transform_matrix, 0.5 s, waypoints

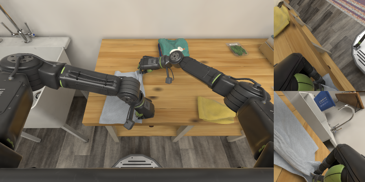R 595 -25 877, 32 31 -90, 4 94 34, 0, tips 14 38 126, 17 50 125, 6 45 63, -10 43 56, -22 42 51. L 321 -10 876, 9 32 -94, 4 94 33, 0, tips 8 -42 124, 17 -49 125, 6 -45 63, -10 -43 56, -22 -42 51. Base. Head 0 56. Camera 96 0 1426, 56 0 -83, 0 -100 0
right matrix: -0.946 0.044 0.323 0.595 0.148 0.940 0.307 -0.025 -0.290 0.338 -0.895 0.877; gripper: 0.000; thumb: 0.014 0.038 0.126; index: 0.017 0.050 0.125; middle: 0.006 0.045 0.063; ring: -0.010 0.043 0.056; little: -0.022 0.042 0.051
left matrix: -0.995 0.044 0.092 0.321 0.071 0.944 0.323 -0.010 -0.073 0.328 -0.942 0.876; gripper: 0.000; thumb: 0.008 -0.042 0.124; index: 0.017 -0.049 0.125; middle: 0.006 -0.045 0.063; ring: -0.010 -0.043 0.056; little: -0.022 -0.042 0.051
base: 0.000 0.000 0.000
head: -0.001 0.977

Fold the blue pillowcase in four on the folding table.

right matrix: -0.959 0.041 0.281 0.593 0.142 0.927 0.347 -0.031 -0.246 0.372 -0.895 0.873; thumb: 0.017 0.060 0.118; index: 0.020 0.032 0.118; little: -0.021 0.042 0.050
left matrix: -0.994 0.042 0.097 0.319 0.074 0.934 0.350 -0.016 -0.075 0.355 -0.932 0.872; thumb: 0.017 -0.062 0.117; index: 0.021 -0.031 0.117
base: 0.000 -0.001 0.000
head: 0.013 0.977
